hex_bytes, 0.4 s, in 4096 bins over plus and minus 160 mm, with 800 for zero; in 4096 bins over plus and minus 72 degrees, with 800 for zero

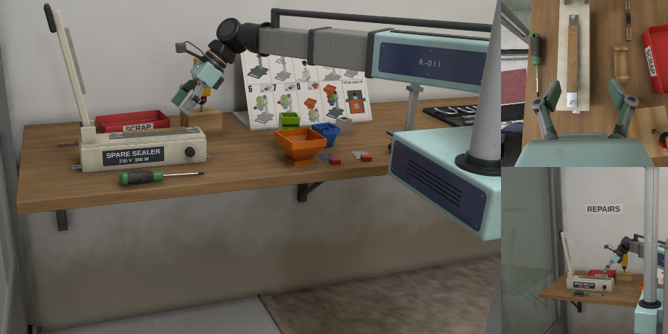R -169 404 1407, -59 77 -23, -35 1 94, 80. Base. Camera 1296, 1 37 93, 100 -3 0

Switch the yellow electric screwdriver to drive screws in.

48F9EB4C68388F77D1298800800800
